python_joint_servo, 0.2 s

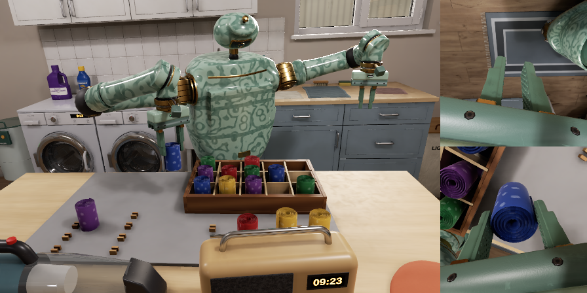R joints 113 80 -82 126 -126 134 -14, 374 -369 173, 0 -1 -100, 22 -98 1, 48. L joints 130 70 -100 112 152 -128 45, 432 340 213, 0 0 -100, -69 -72 0, 20. Torso joints 280. Base. Camera 1189 -576 504, -85 38 -37, 42 91 -4
right.servo_j([1.971, 1.388, -1.437, 2.207, -2.203, 2.332, -0.236])
right.gripper.move(0.048)
left.servo_j([2.271, 1.214, -1.751, 1.947, 2.662, -2.230, 0.785])
left.gripper.move(0.020)
torso.move(0.280)
base.move(0.000, 0.000, 0.000)

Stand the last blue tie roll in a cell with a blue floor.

right.servo_j([1.995, 1.260, -1.436, 2.276, -2.101, 2.273, 0.008])
right.gripper.move(0.044)
left.servo_j([2.287, 1.214, -1.751, 1.948, 2.678, -2.242, 0.796])
torso.move(0.276)
